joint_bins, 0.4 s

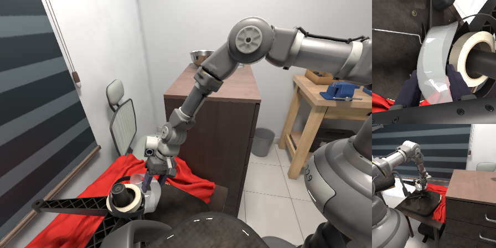R joints 14 73 16 79 35 14 2, 662 36 906, 35 33 -88, 64 60 48, 47. Torso joints 314. Camera 426 416 1434, 21 -82 -53, -97 -22 -4

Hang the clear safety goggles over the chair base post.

128 127 128 129 128 128 128 170 128
